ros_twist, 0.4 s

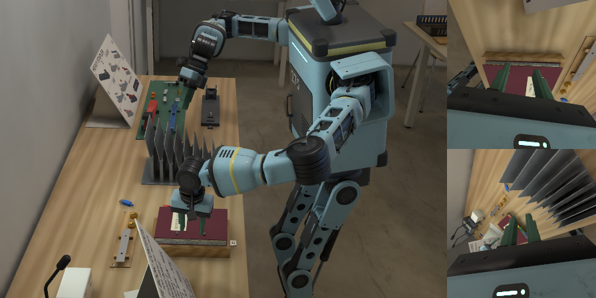R 457 -102 1066, 38 33 -87, -56 -66 -50, 18. L 478 360 906, -3 -15 -99, 94 -35 3, 45. Base. Camera 633 1624 1916, -16 -85 -51, -99 16 4

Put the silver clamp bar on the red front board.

right_twist: {linear: {x: 0.000, y: -0.001, z: 0.005}, angular: {x: 0.00, y: 0.00, z: 0.00}}
right_gripper: {position: 0.018}
left_twist: {linear: {x: 0.002, y: 0.000, z: 0.005}, angular: {x: 0.00, y: 0.00, z: 0.00}}
left_gripper: {position: 0.045}
cmd_vel: {linear: {x: 0.000, y: 0.000}, angular: {z: 0.000}}
